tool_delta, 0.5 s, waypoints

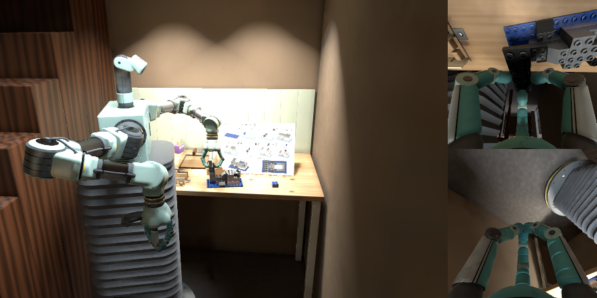R -205 640 888, 1 100 0, -1 0 100, 0, tips 0 -6 146, 7 6 146, -6 6 147. L -70 710 1657, -3 96 -28, 91 14 39, 31, tips 0 24 133, 23 -14 134, -17 -10 131. Base. Camera 810, 0 34 94, 100 1 0

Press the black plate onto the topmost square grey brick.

R500500500500500500500t500503498i495498498m505497498 L501504507499500497485t500496498i495506496m500500500 B500500500
